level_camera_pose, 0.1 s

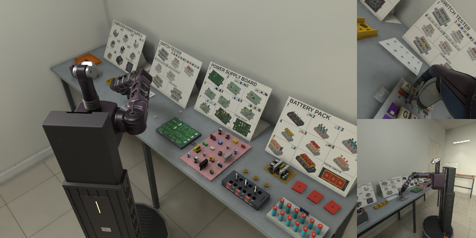R -348 1170 1617, 2 100 1, 75 -2 66, 12, tips 12 21 105, 13 56 106, 6 37 61, -8 34 54, -18 33 49. Base. Camera 1210, -4 64 77, 100 6 0
R413792654502600501575498566012t500500500i500500500m500500500r500500500l500500500 B500500500

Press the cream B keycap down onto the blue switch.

Rt500501500i500501500m500500501r500500502l500500501
